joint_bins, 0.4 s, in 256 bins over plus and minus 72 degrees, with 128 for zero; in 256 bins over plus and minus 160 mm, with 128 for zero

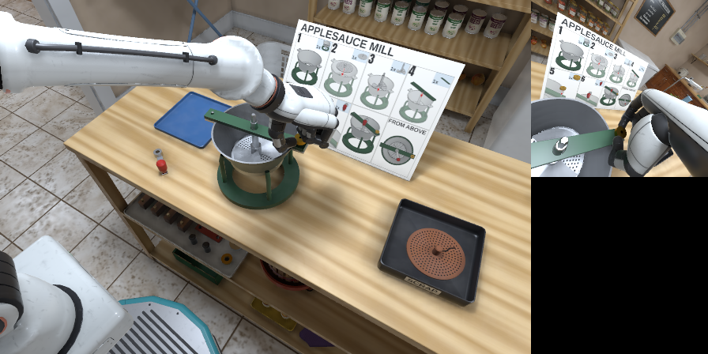R joints 18 9 107 -21 31 12, 654 -195 178, 3 -1 -100, 88 -47 3, 8, tips 24 46 154, 25 86 156, 9 64 89, -15 61 80, -31 59 73. Torso joints 462. Base. Camera 212 -464 729, 46 40 -79, 62 -79 -3

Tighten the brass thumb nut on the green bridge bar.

118 131 124 83 152 190 0 128 128 128 128 128 128 128 128 128 128 128 128 128 128 128 128 128 128 128
